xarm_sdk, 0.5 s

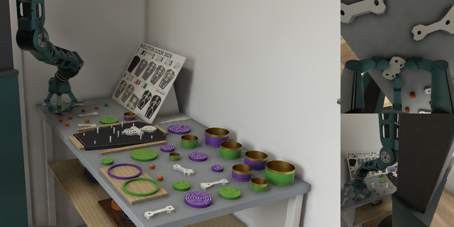R 273 126 -3, 0 0 -100, 32 -95 0, 35, tips 0 -27 136, 22 13 136, -22 13 136. Base. Camera -854 -1375 593, 74 60 -30, 63 -77 4
arm.set_servo_cartesian([273.1, 126.0, -2.5, 180.0, -0.1, 18.6])
arm.set_gripper_position(204)
arm.move_thumb(0.0, -27.1, 136.0)
arm.move_index(22.1, 12.7, 136.0)
arm.move_middle(-22.0, 12.7, 135.7)
base.move(0.0, 0.0, 0.0)

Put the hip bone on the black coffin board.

arm.set_servo_cartesian([273.9, 120.0, 16.5, 180.0, -0.1, 19.2])
arm.set_gripper_position(118)
arm.move_thumb(0.0, -23.8, 135.0)
arm.move_index(18.4, 9.9, 134.4)
arm.move_middle(-18.5, 11.0, 134.3)
